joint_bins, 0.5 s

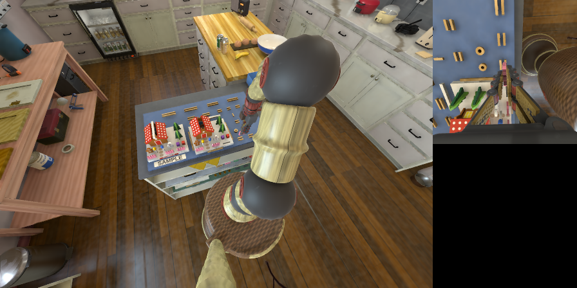R joints 47 -7 37 111 3 41 -118, 322 -294 121, 1 3 -100, -94 35 0, 6. Torso joints 221. Base. Camera 26 147 836, 39 -31 -87, -62 -79 0

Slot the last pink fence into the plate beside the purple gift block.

90 122 137 143 142 112 154 0 128 128 128 128
